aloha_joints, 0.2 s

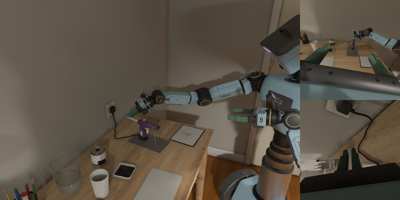R joints 64 26 -27 43 -151 42 66, 773 -415 125, 86 -11 -49, -48 -47 -74, 10. L joints 37 24 -17 138 -130 70 2, 431 68 301, 66 -74 -13, -75 -63 -18, 110. Torso joints 156. Camera 1012 715 722, -29 -87 -40, -95 32 -3
[0.646, 0.422, -0.291, 2.415, -2.274, 1.225, 0.039, 1.00, 1.122, 0.447, -0.477, 0.757, -2.634, 0.730, 1.160, 0.09, 0.156]

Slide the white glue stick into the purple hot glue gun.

[0.646, 0.422, -0.291, 2.415, -2.274, 1.225, 0.039, 1.00, 1.126, 0.445, -0.475, 0.754, -2.619, 0.753, 1.158, 0.00, 0.156]
